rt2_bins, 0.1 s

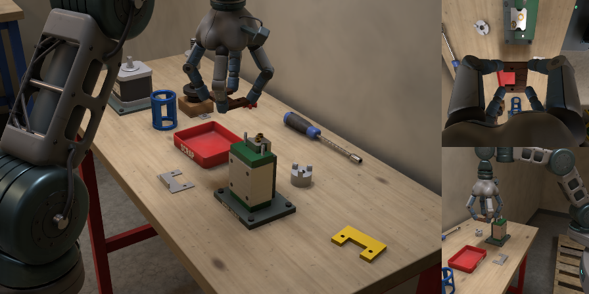R 611 130 997, 0 0 -100, -73 69 0, 67, tips 0 -43 156, 44 0 157, 0 43 157, -43 0 157. Camera 147 -634 1396, 44 75 -50, 86 -51 -1

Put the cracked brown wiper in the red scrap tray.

0 130 143 117 128 128 129 171 128 128 128 128 128 128 128 128 128 128 128 128
